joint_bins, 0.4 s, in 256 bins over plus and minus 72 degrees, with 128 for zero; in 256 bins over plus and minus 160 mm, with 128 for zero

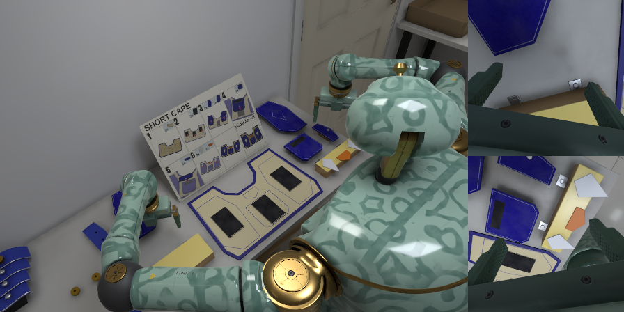R joints 95 70 -82 117 128 -115 -41, 432 -336 969, 0 0 -100, -82 -57 0, 110. L joints 94 52 -96 88 116 -96 35, 536 328 878, -1 0 -100, -50 -87 0, 110. Torso joints 285. Base. Camera -51 420 1746, 56 -38 -74, -63 -78 -8

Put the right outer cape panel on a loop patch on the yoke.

128 128 128 128 128 128 128 255 124 112 131 88 131 129 123 255 128 128 128 128
